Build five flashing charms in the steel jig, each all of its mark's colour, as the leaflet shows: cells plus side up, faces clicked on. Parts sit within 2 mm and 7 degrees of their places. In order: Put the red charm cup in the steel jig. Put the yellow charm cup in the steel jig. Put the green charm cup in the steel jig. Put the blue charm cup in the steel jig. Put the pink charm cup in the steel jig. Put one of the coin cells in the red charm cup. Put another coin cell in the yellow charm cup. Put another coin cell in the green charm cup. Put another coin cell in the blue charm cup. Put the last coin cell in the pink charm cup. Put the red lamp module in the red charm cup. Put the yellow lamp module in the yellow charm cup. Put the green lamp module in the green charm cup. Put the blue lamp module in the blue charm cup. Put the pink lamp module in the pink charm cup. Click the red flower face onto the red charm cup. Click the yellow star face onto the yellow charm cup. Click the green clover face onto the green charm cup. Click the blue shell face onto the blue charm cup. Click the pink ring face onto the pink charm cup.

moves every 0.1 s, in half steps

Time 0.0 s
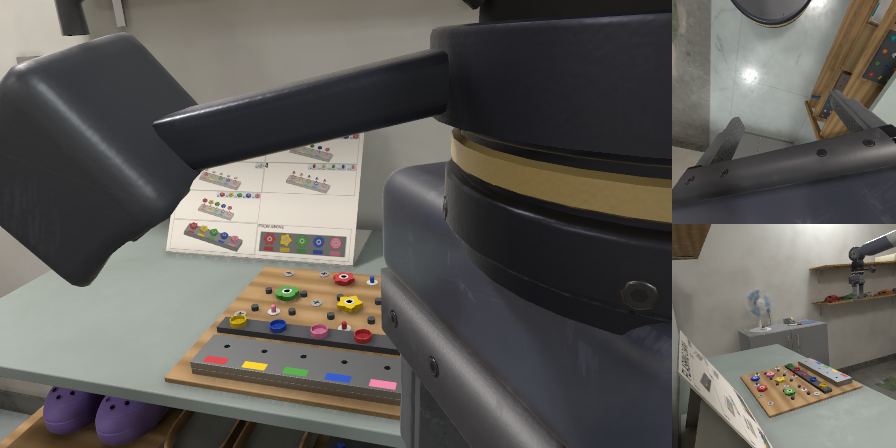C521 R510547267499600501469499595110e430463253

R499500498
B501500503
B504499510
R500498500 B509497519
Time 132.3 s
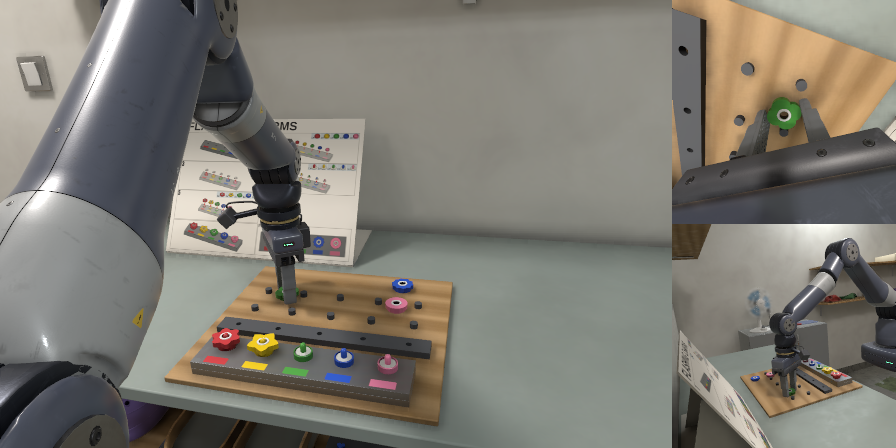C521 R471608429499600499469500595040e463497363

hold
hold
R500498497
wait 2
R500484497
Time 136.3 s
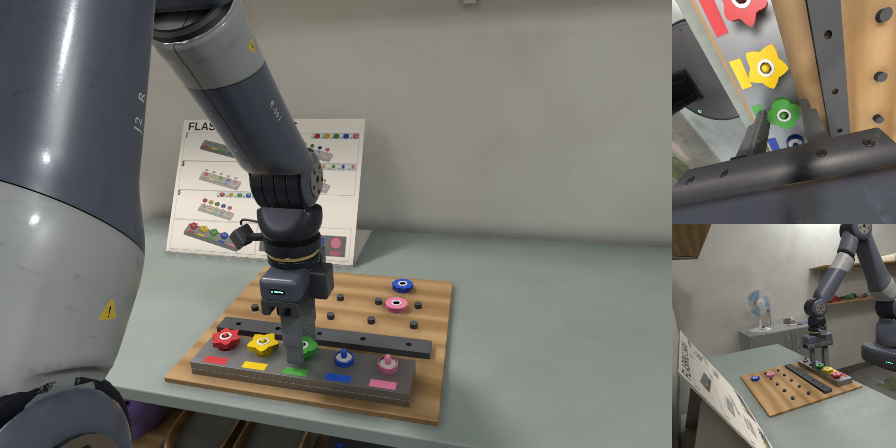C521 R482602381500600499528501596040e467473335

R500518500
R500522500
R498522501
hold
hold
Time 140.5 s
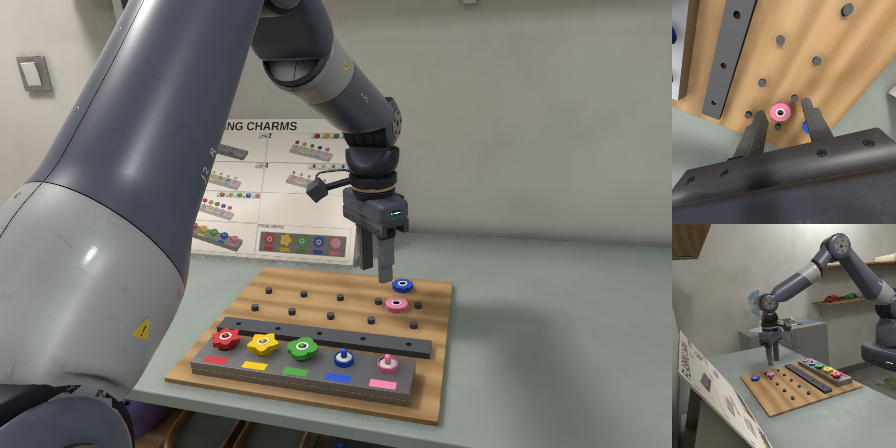C521 R510593418500600500450500587045e480490351

R551506562503462500500
R543516555502464499500
R535526546500466500500
R523532528500468500500
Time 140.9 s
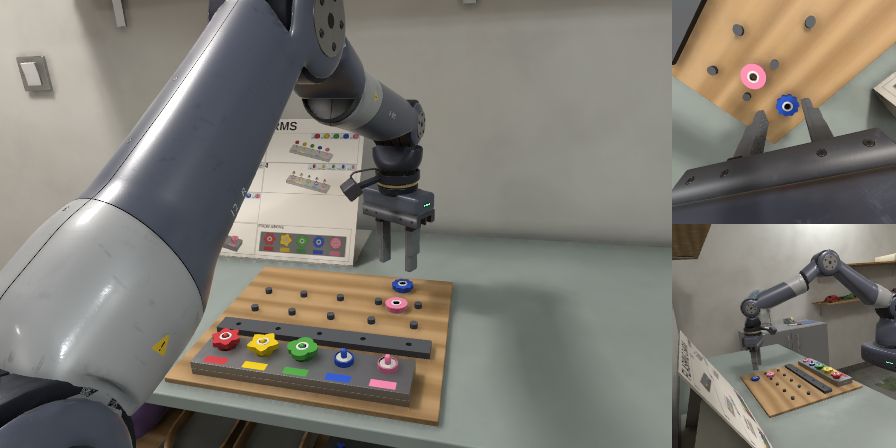C521 R520597430499600500428499570045e486504360

R512530511502474499500
R503516503502486499500
hold
hold
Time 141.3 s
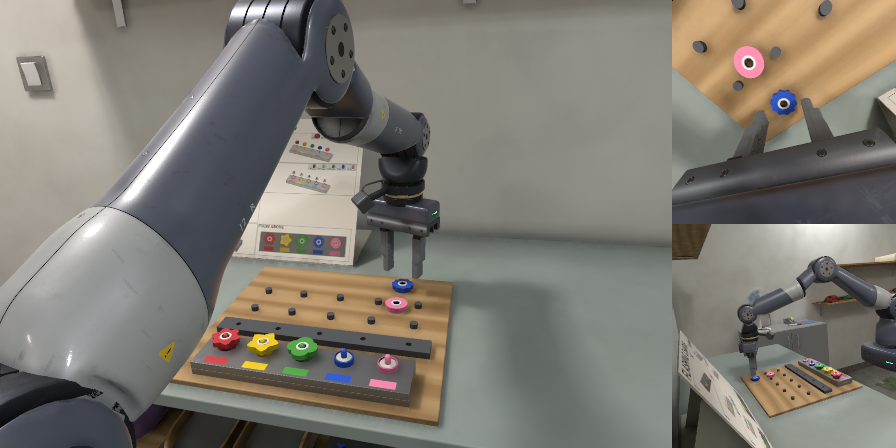C521 R521601432499600500420499560045e488507362

hold
hold
R500520497
R500538497
R500536497
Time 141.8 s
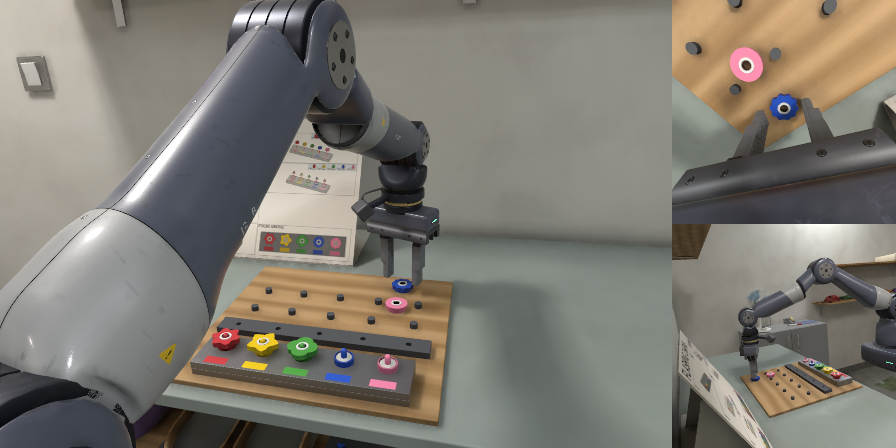C521 R521606432499600500420499560045e488509363

R499520498
hold
hold
R500498497
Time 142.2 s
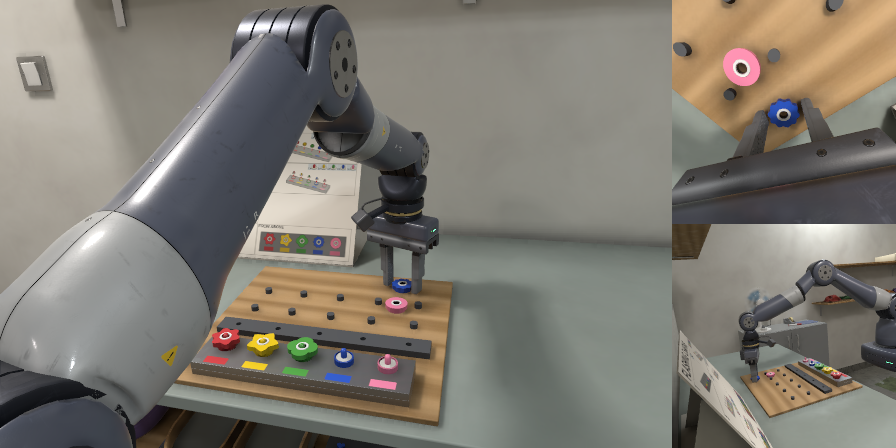C521 R521608432500600500420499561045e488511363

hold
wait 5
R500498497500500500460
R500498497500500500460
R499498498500500500460
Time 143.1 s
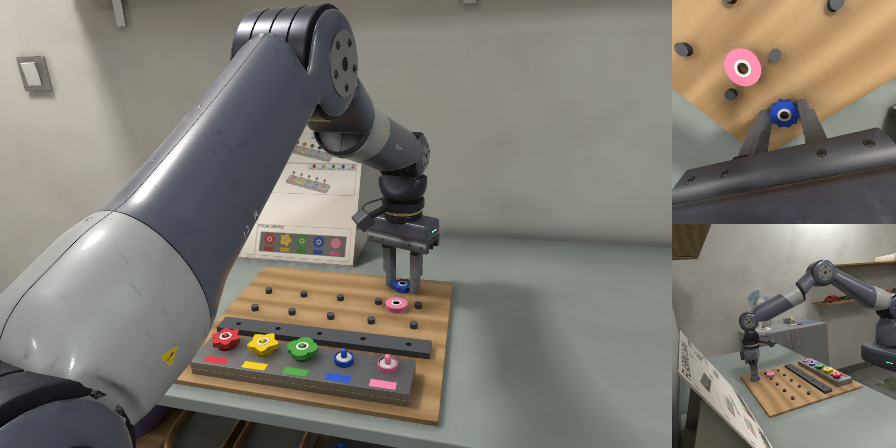C521 R521608432500600500420499561035e488510363

hold
hold
hold
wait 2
R500484497
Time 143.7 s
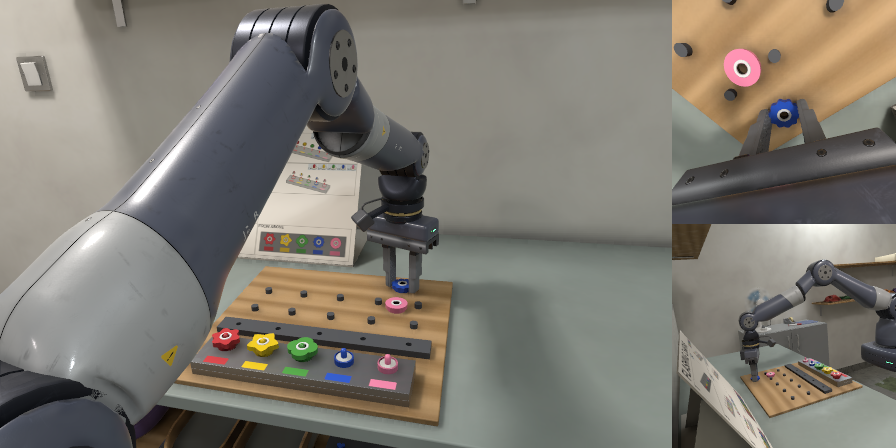C521 R521608432500600500420499561035e488510363

R500466497
R497448490
R491438479500498500500
R479440452
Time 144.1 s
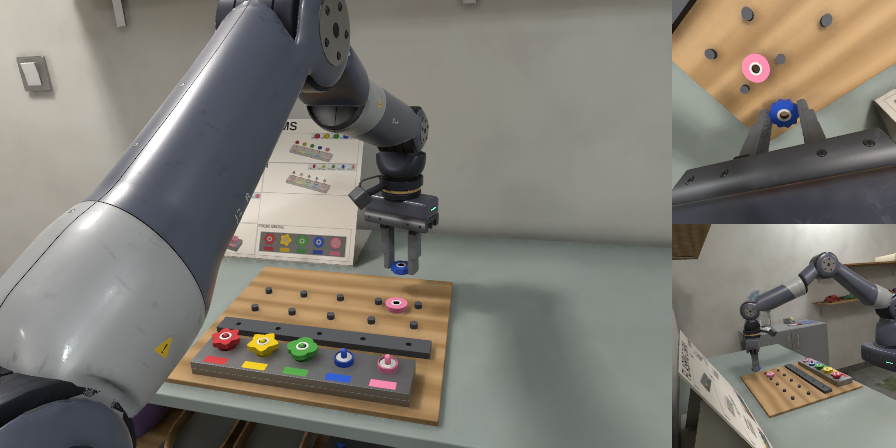C521 R520597429500600501420499560035e487504360

R466454427500498500500
R458474411500498500500
R454490403498498501500
R454500403498498501500
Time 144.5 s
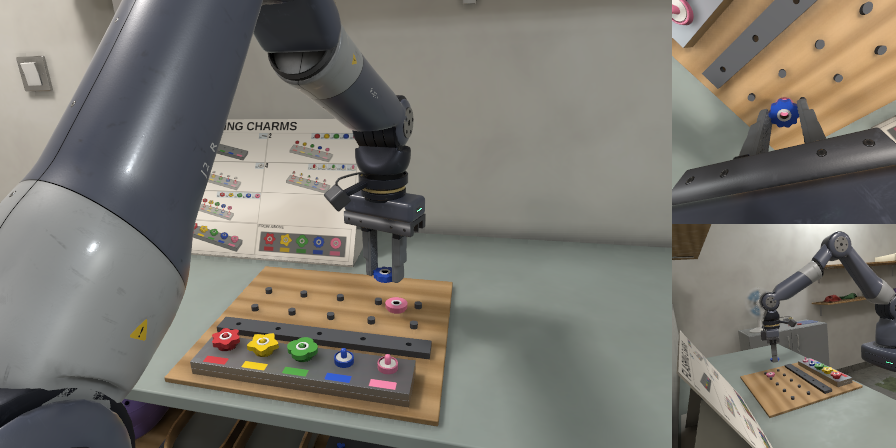C521 R511592410500600501419499559035e481487347

R453500399498498501500
R453500399498498501500
R453500402498498501500
R456504409498498501500
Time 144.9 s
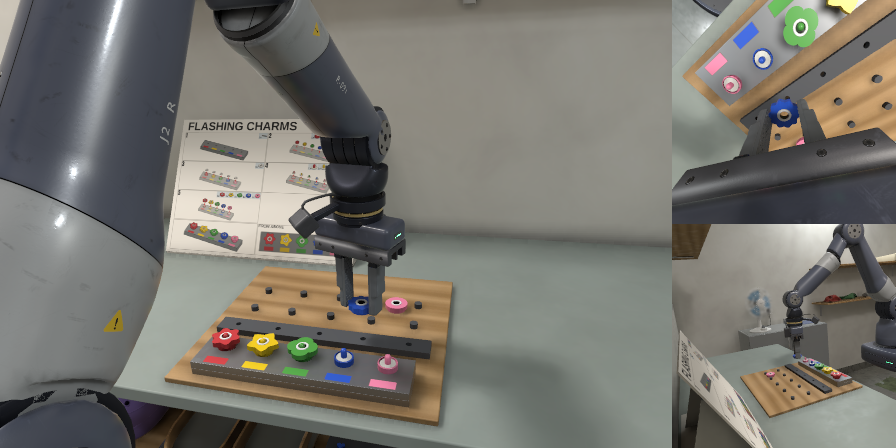C521 R501592388499600500418499558035e475475335

R461510418500496500500
R472518440
R482522463
R493516482497500500500
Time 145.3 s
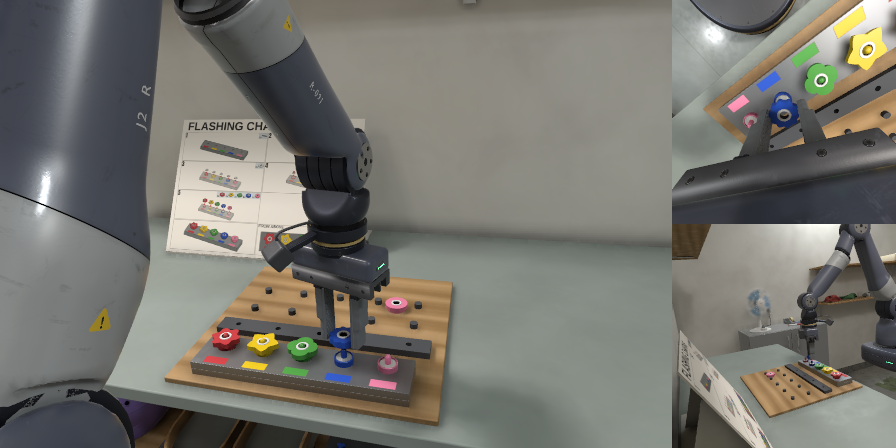C521 R495596377499600500417499556035e472471329

R498504494
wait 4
R502500499
hold
hold
hold
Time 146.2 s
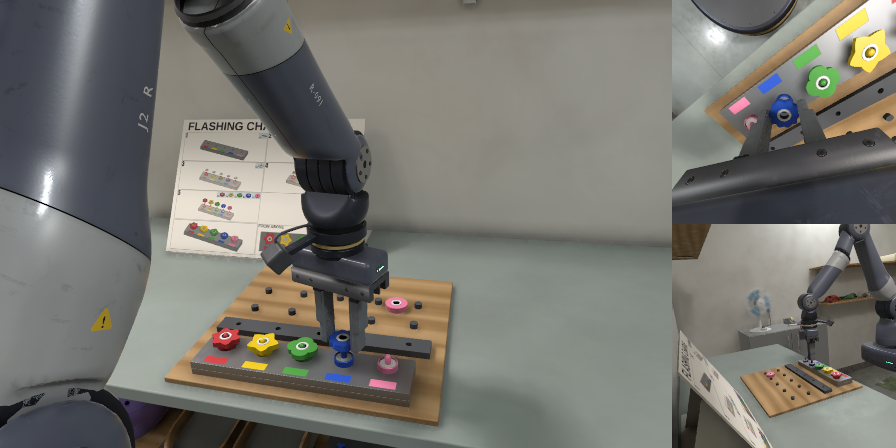C521 R495596377500600499417500556035e472471329

R500506500
R500512500
R500518500
R502518499
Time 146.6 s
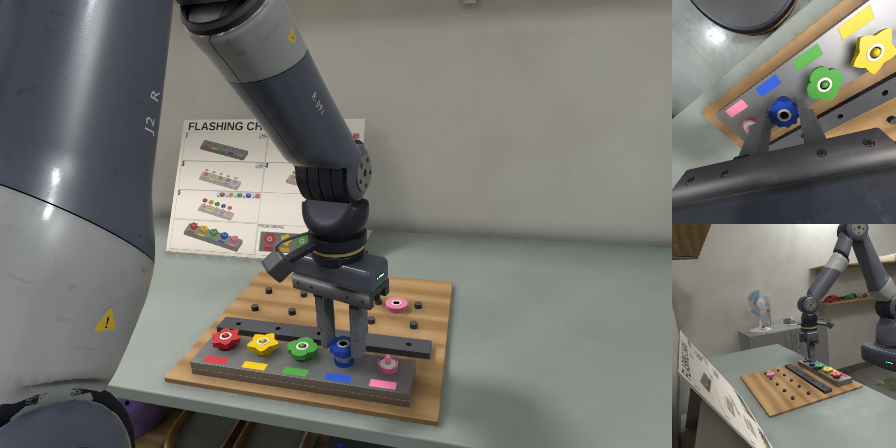C521 R495599377500600499417500556035e473472331

R502516499
R500510500
R499504498
hold
